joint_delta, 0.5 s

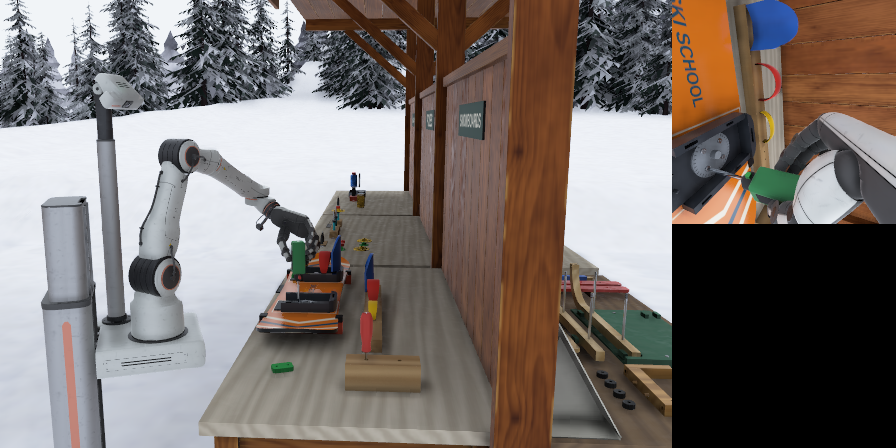R joints -44 13 105 -86 96 23, 524 155 220, -13 -74 -66, 99 -12 -6, 36, tips 17 36 176, 30 93 178, 6 94 178, -17 93 173, -39 93 155. Torso joints 451. Base. Camera 45 -1780 677, 30 94 -17, 95 -30 0

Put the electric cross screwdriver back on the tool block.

R491452545504438493485t502531492i499483495m500492498r500495499l500500500 B500500500
